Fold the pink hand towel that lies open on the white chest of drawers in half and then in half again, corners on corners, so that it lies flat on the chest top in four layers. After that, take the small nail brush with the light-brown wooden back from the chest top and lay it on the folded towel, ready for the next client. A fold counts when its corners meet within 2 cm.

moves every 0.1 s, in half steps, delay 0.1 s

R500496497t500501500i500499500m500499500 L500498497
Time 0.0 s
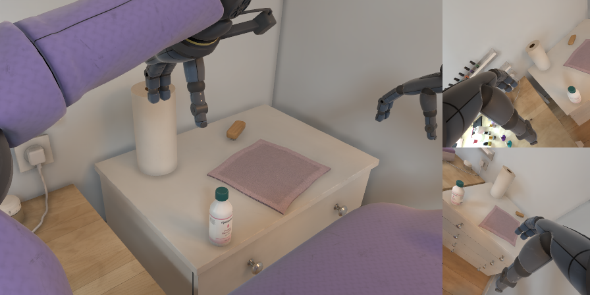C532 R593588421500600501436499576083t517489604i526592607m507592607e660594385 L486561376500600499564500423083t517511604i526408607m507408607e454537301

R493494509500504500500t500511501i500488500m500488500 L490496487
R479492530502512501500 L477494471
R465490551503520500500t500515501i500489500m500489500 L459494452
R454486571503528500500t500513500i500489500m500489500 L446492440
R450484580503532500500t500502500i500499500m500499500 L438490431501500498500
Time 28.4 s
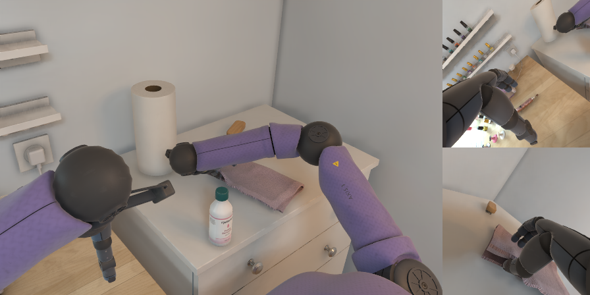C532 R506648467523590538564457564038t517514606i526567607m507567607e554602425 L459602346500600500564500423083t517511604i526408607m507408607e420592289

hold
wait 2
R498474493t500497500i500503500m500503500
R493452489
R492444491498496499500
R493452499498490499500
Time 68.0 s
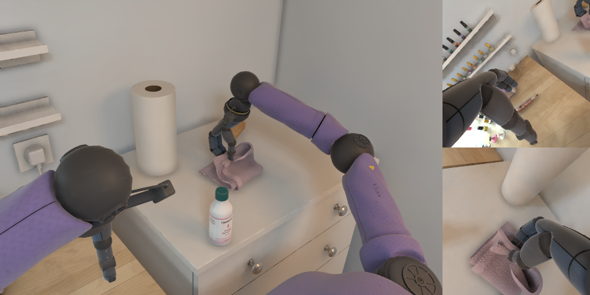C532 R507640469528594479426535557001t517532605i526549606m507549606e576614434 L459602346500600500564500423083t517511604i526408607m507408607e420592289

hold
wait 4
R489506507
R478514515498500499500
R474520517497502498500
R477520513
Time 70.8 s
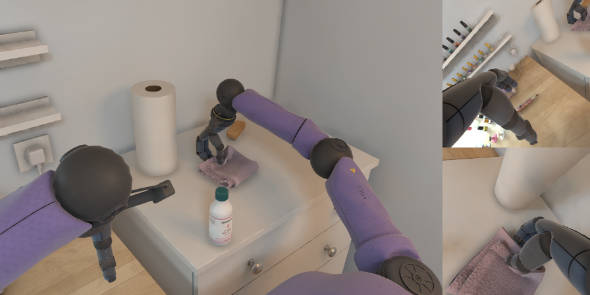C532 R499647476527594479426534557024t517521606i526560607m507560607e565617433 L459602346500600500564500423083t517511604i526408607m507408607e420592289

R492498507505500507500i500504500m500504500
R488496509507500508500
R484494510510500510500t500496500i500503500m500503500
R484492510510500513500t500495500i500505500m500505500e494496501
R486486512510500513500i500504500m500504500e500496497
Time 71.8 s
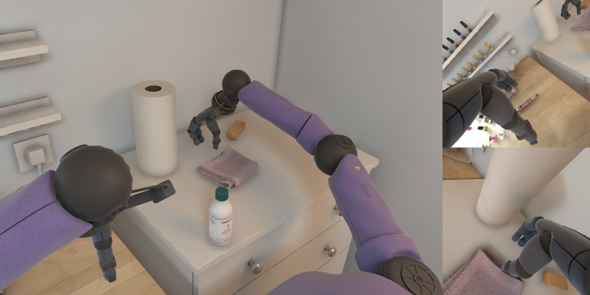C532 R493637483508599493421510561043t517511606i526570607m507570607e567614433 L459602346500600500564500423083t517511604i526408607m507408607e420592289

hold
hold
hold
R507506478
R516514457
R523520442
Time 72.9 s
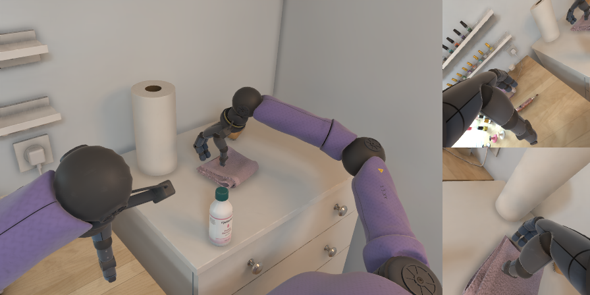C532 R498643468506600495421508561043t517511606i526570607m507570607e584617435 L459602346500600500564500424083t517511604i526408607m507408607e420592289

R502518494
R501514496
hold
R501500498
hold
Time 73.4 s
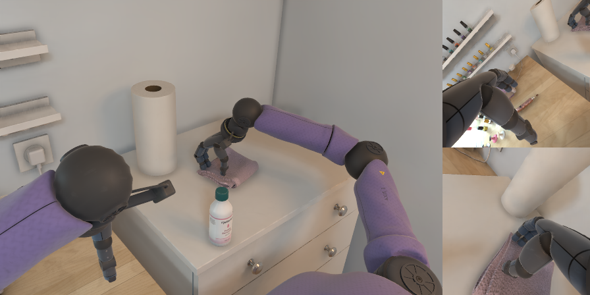C532 R499648467506600495421508561043t517511606i526570607m507570607e586619435 L459602346500600500564500423083t517511604i526408607m507408607e420592289

hold
R502472501t500497500i500504500m500504500
R503446505t500495500i500506500m500506500
R505436517506498499500t500490500i500511500m500511500
R510442533512494494500i500508500m500508500
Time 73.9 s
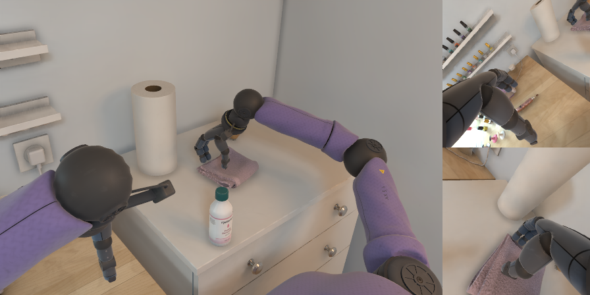C532 R499643468507600495421508561048t517509606i526573607m507573607e584617435 L459602346500600500564500423083t517511604i526408607m507408607e420592289

R516458554520488490500i500505500m500505500
R520474569529484489500
R522486579533484488500e481492498
R521492583534484486500
R523492584533484488500
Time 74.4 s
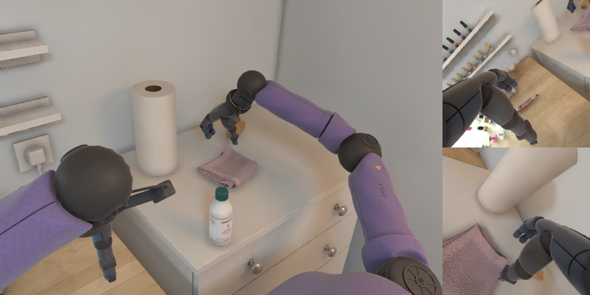C532 R504634487515597519415503552064t517501606i526580607m507580607e580613434 L459602346500600500564500423083t517511604i526408607m507408607e420592289

R523496584533484488500
R524498583534482486500
R523504577531482486500
R521516564523488490500
R518528552515494494500
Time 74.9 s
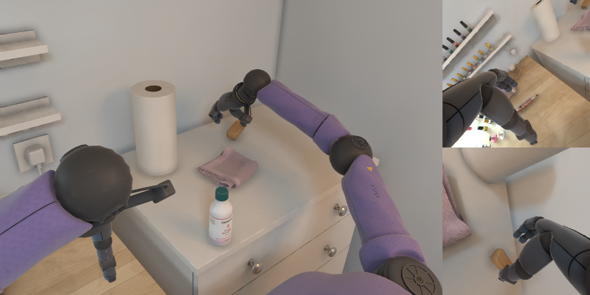C532 R510634510521585548408500539064t517501606i526580607m507580607e576615434 L459602346500600500564500423083t517511604i526408607m507408607e420592289

R514534537
R513534526503498500500
R509520512
hold
R501498496
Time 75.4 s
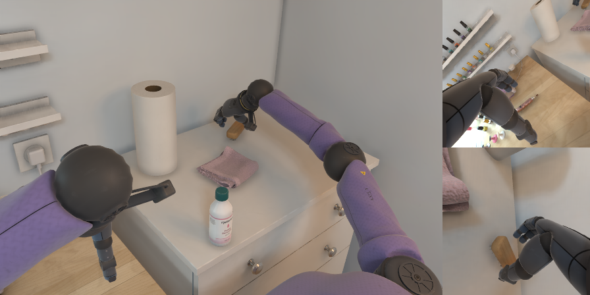C532 R513642519521582553407500537064t517501606i526580607m507580607e574620435 L459602346500600500564500423083t517511604i526408607m507408607e420592289

hold
hold
hold
R499496494
hold
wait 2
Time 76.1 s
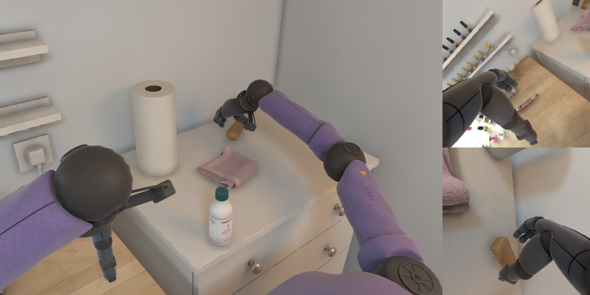C532 R512642518521582552407500537064t517501606i526580607m507580607e574620435 L459602346500600500564500423083t517511604i526408607m507408607e420592289

R502498497
R501502498
R503506500
R503506500
R503506500
R503506500
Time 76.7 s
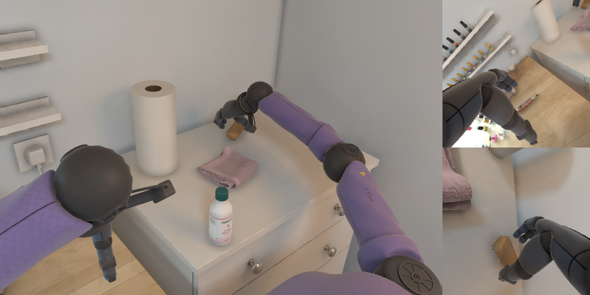C532 R512644519521583552407500537064t517501606i526580607m507580607e574621436 L459602346500600500564500423083t517511604i526408607m507408607e420592289

R503506500
R503506500
R503506500
R503506500
R503506500
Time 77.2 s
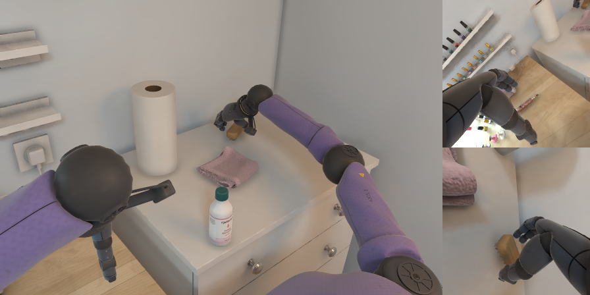C532 R513646520521582552407500537064t517501606i526580607m507580607e574622436 L459602346500600500564500423083t517511604i526408607m507408607e420592289

R501506498
R501506498
R503506500
R503504500
hold
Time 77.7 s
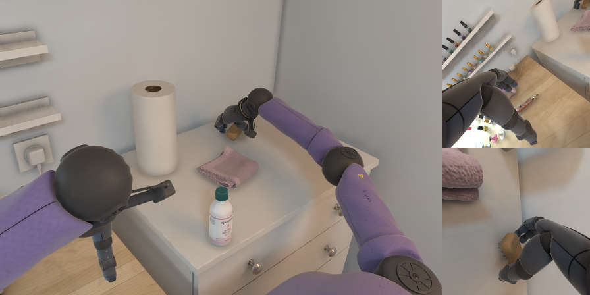C532 R513649521521583552407500537064t517501606i526580607m507580607e573624436 L459602346500600500564500423083t517511604i526408607m507408607e420592289

hold
hold
Rt500505500i500495500m500495500
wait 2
Rt500504500i500495500m500495500
Rt500504500i500495500m500495500
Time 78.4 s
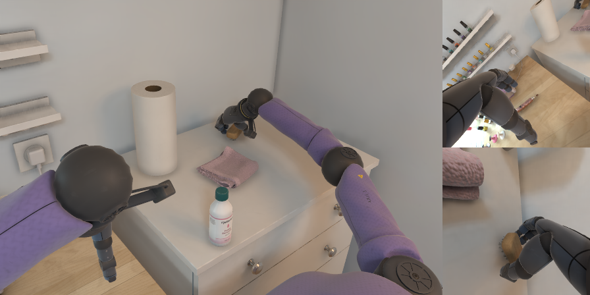C532 R513649521521583552407500537055t517505606i526576607m507576607e573624436 L459602346500600500564500423083t517511604i526408607m507408607e420592289

Rt500504500i500495500m500495500
Rt500504500i500495500m500495500
Rt500504500i500495500m500495500
Rt500504500i500495500m500495500
Rt500504500i500495500m500495500
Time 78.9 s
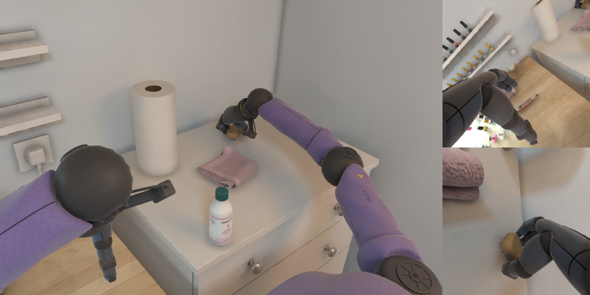C532 R513649521521583552407500537042t517510606i526568607m507568607e573624436 L459602346500600500564500423083t517511604i526408607m507408607e420592289

Rt500504500i500494500m500494500
Rt500504500i500494500m500494500
Rt500504500i500494500m500494500
Rt499500500i500499500m500499500
Rt500508499i500495498m500498499
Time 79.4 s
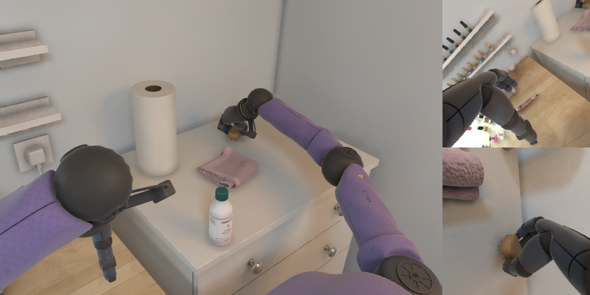C532 R513649521521583552407500537033t517513606i526562607m507562607e573624436 L459602346500600500564500423083t517511604i526408607m507408607e420592289

Rt501515497i500491496m500496498
Rt502521496i500487496m500493498
Rt501519496i500488496
Rt501520496i500486496m500492498
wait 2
R497474488e491486495
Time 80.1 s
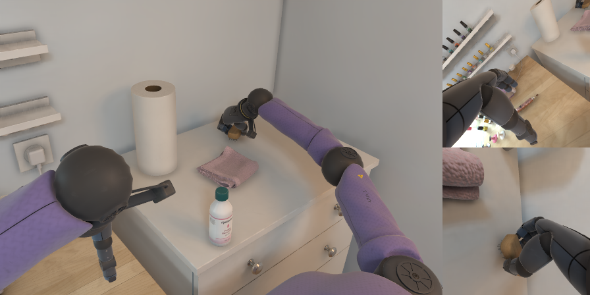C532 R513649521521583552407500537030t517515606i526561607m507561607e573624436 L459602346500600500564500423083t517511604i526408607m507408607e420592289

R494452478e495474493
R492436465
R492438455
R488446435500508500500
R487460416500514500500
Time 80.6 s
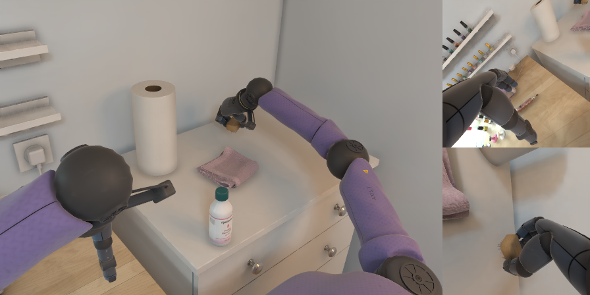C532 R512640516521582553407500537030t517515606i526561607m507561607e576618435 L459602346500600500564500423083t517511604i526408607m507408607e420592289

R487476403500516500500
R488488399499518502500
R486490395499518502500e515482494
R486490395500518500500e503476492
R486490398500516500500
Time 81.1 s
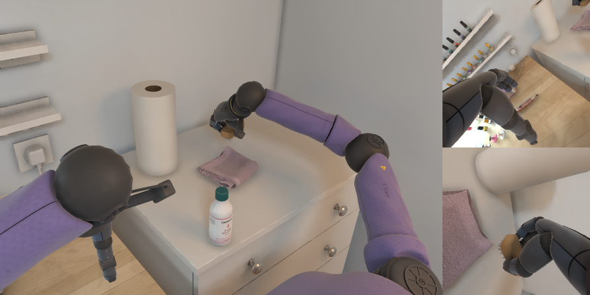C532 R508633493528583549413500549030t517515606i526561607m507561607e585612434 L459602346500600500564500423083t517511604i526408607m507408607e420592289

R487498406500516500500
R490514431499512502500
R495534458
R499542482498502499500
R499538494
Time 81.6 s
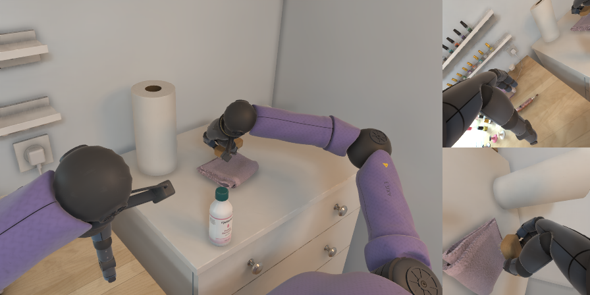C532 R505636469533583546420499560030t517515606i526561607m507561607e584610433 L459602346500600500564500423083t517511604i526408607m507408607e420592289

R501530498
R501522498
R501510498e497500500
hold
hold
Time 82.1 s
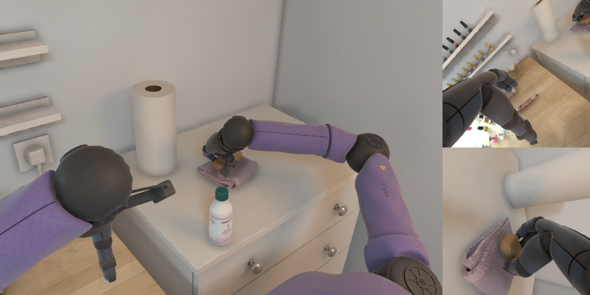C532 R505644469534583545420500560030t517515606i526561607m507561607e585613434 L459602346500600500564500424083t517511604i526408607m507408607e420592289

hold
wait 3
R502498501
hold
hold
hold
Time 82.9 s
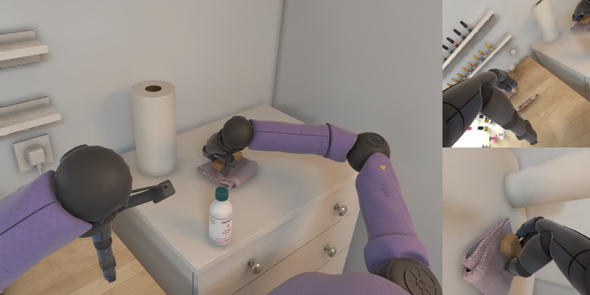C532 R505644469534583545420500560030t517515606i526561607m507561607e585613434 L459602346500600500564500423083t517511604i526408607m507408607e420592289

R501498498
R501502498t500515497i500490497m500495499
Rt500505499i500497499m500498499
Rt500499500i500501500m500501500
Rt500497500i500503500m500503500
Rt500495500i500505500m500505500
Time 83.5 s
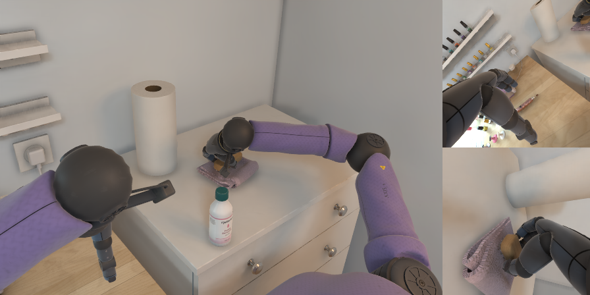C532 R505645469534583545420500560033t517513606i526562607m507562607e585613434 L459602346500600500564500423083t517511604i526408607m507408607e420592289

Rt500487500i500515500m500516500
Rt500491500i500513500m500513500
Rt500495500i500509500m500509500
hold
Rt500501500
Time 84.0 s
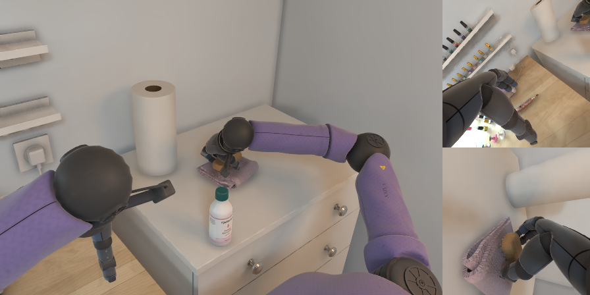C532 R505645469534583545420500560056t517504606i526576607m507576607e585613434 L459602346500600500564500423083t517511604i526408607m507408607e420592289

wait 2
R499476494t500497500i500503500m500503500
R497454490
R499438489
R506434489499500502500
R522430492493500505500
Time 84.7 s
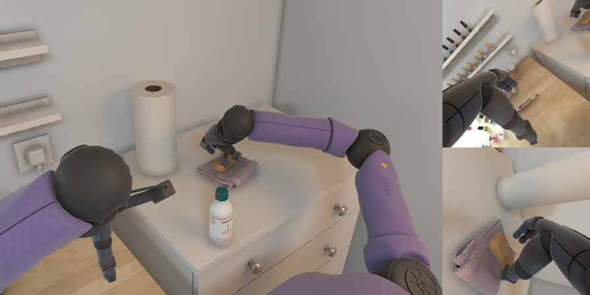C532 R505635468534583545420500560061t517502606i526579607m507579607e584610433 L459602346500600500564500423083t517511604i526408607m507408607e420592289

R539428495487502510500
R561432497483502515500e545488492
R574434500480500515500e559494490
R578436501480500515500e554496489
R573442501482502514500
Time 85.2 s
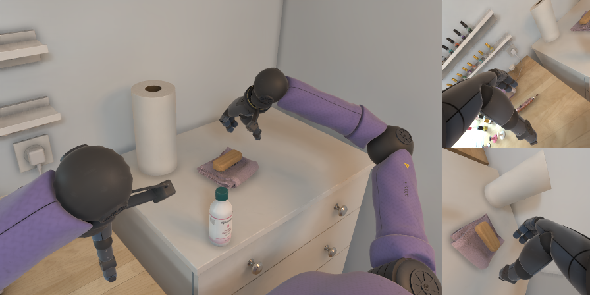C532 R519618467525591533420500561062t517501606i526579607m507579607e594606430 L459602346500600500564500423083t517511604i526408607m507408607e420592289

R558452500486502512500
R541464499488500509500
R523480500
hold
hold
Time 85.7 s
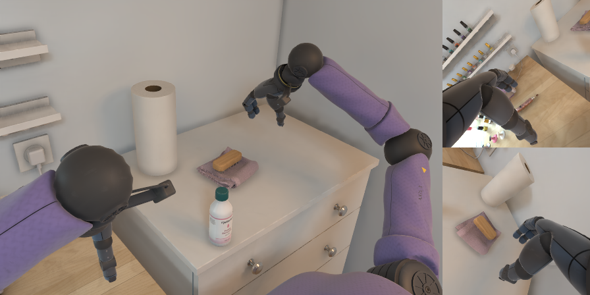C532 R530609467518596523421500561062t517501606i526579607m507579607e602606428 L459602346500600500564500423083t517511604i526408607m507408607e420592289

hold
hold
hold
hold
hold
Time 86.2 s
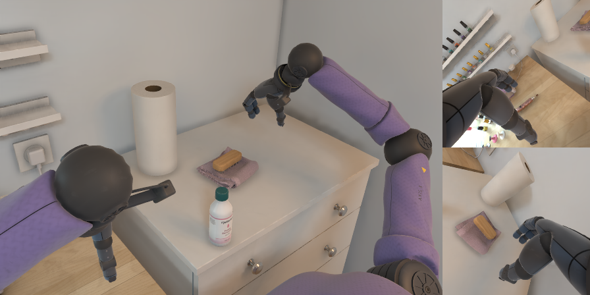C532 R530609467518596523421500561062t517501606i526579607m507579607e603606428 L459602346500600500564500423083t517511604i526408607m507408607e420592289

hold
hold
hold
hold
hold
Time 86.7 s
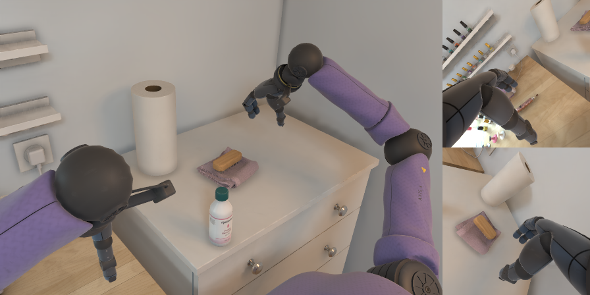C532 R530609467518596523421500561062t517501606i526579607m507579607e602606428 L459602346500600500564500423083t517511604i526408607m507408607e420592289

done
